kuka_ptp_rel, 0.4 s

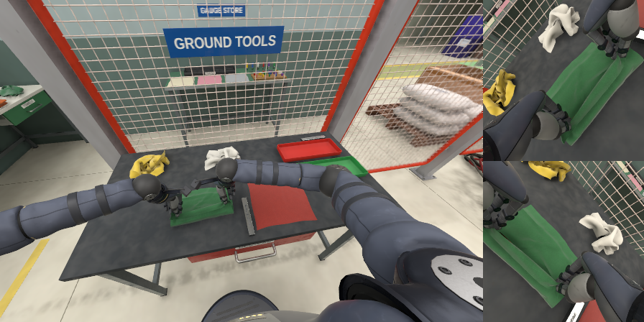R joints 59 26 -78 100 46 -84 63, 488 -44 898, -31 -5 -95, 94 14 -32, 0, tips 15 40 125, 21 51 126, 6 50 126, -13 47 121, -28 49 109. L joints 75 42 -98 107 57 -65 56, 484 141 895, -30 9 -95, -91 26 31, 0, tips 16 -40 125, 21 -52 126, 8 -50 127, -12 -47 122, -28 -49 109. Torso joints 765. Base. Head -15 45. Camera 129 -21 1479, 68 -18 -71, -26 -97 0

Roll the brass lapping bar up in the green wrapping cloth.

R: PTP_REL {A1 -0.48, A2 -0.87, A3 -0.07, A4 -3.23, A5 0.91, A6 1.10, A7 -1.90}
L: PTP_REL {A1 -0.50, A2 -1.27, A3 -0.04, A4 -2.89, A5 1.65, A6 0.36, A7 -1.93}
